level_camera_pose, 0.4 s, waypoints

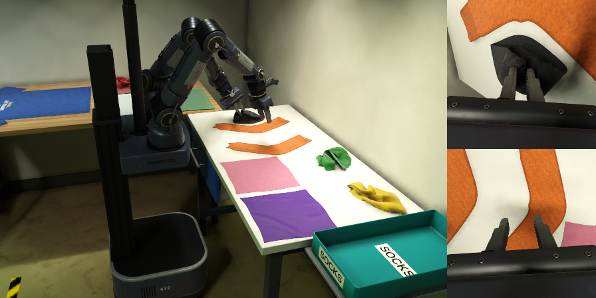R 189 636 1597, 29 94 18, 51 0 -86, 39. L 98 715 1886, 56 81 16, -78 58 -22, 14. Base. Camera 1568, 0 44 90, 100 -1 0
R547659649529594518551500414039 L525679721556581516422558478014 B500500500

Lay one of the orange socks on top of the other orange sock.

L524679721556581516422559478016
